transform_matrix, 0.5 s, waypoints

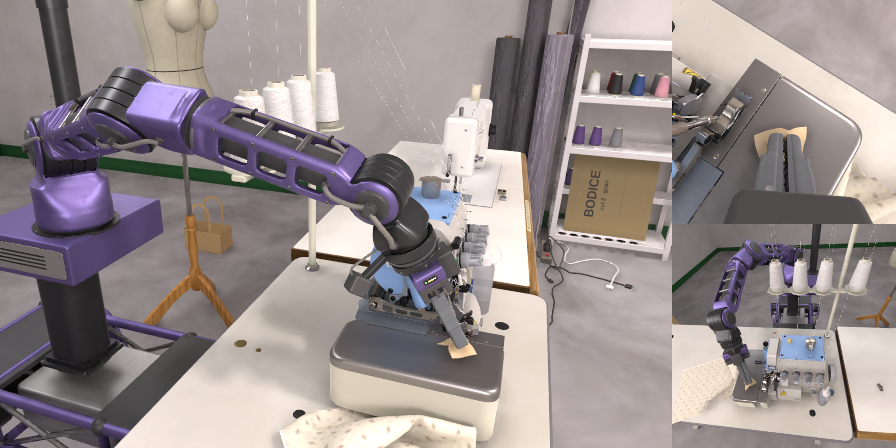R 770 -122 121, 42 23 -88, 48 -88 0, 2. Camera 812 -761 537, -30 88 -38, 94 33 1
matrix: 0.771 0.479 0.419 0.770 0.419 -0.878 0.232 -0.122 0.479 -0.004 -0.878 0.121; gripper: 0.002

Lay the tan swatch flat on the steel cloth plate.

matrix: 0.771 0.479 0.420 0.770 0.419 -0.878 0.232 -0.122 0.480 -0.003 -0.877 0.109; gripper: 0.003
